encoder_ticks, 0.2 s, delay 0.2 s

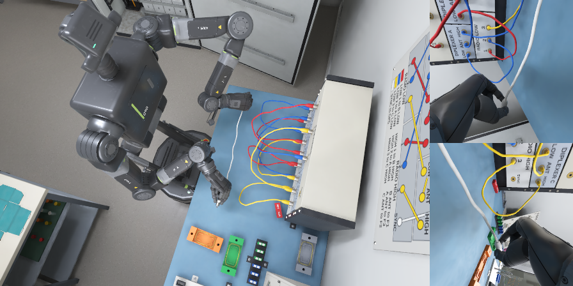R joints 7 12 -34 120 -47 -100 3, 386 -249 89, 1 -77 -64, 100 -3 5, 3, tips 14 34 124, 16 58 126, 7 45 64, -10 43 57, -22 42 51. L joints 86 26 -130 125 26 -111 86, 379 224 88, 16 75 -64, -98 17 -5, 3, tips 14 -34 124, 16 -58 126, 7 -44 64, -10 -43 56, -22 -41 51. Torso joints 387. Base. Camera 529 -346 1150, -21 29 -93, 95 29 -12
2122,2190,1665,3408,1516,912,2086,3,14,34,124,16,58,126,7,45,64,-10,43,57,-22,42,51,3029,2339,565,3466,2345,788,3027,3,14,-34,124,16,-58,126,7,-44,64,-10,-43,56,-22,-41,51,387,0,0,2048

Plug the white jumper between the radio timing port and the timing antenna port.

2173,2218,1664,3502,1630,933,1949,0,15,41,122,17,51,124,7,45,64,-11,43,56,-21,42,51,3145,2351,557,3584,2321,843,2934,0,15,-41,123,17,-50,123,7,-44,64,-10,-42,57,-21,-41,52,387,0,0,2048
